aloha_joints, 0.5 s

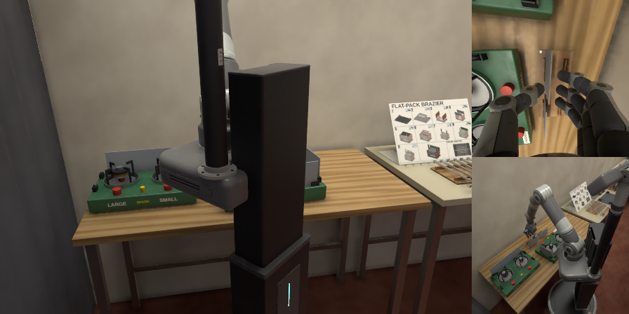R joints 39 35 -9 113 5 31 -26, 427 -379 155, 9 -7 -99, 76 -64 11, 22, tips 0 -24 176, 30 21 178, 0 21 178, -30 21 178. Torso joints 908. Base. Camera -588 674 656, 63 -69 -36, -75 -66 -3
[0.676, 0.606, -0.158, 1.972, 0.094, 0.540, -0.446, 0.14, 0.000, -0.024, 0.176, 0.030, 0.021, 0.178, 0.000, 0.021, 0.178, -0.030, 0.021, 0.178, 0.908, 0.000, 0.000, 0.000]

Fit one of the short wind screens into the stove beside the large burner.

[0.686, 0.638, -0.150, 1.967, 0.111, 0.510, -0.443, 0.14, 0.000, -0.024, 0.176, 0.030, 0.022, 0.178, 0.000, 0.021, 0.178, -0.030, 0.021, 0.178, 0.908, 0.000, 0.000, 0.000]
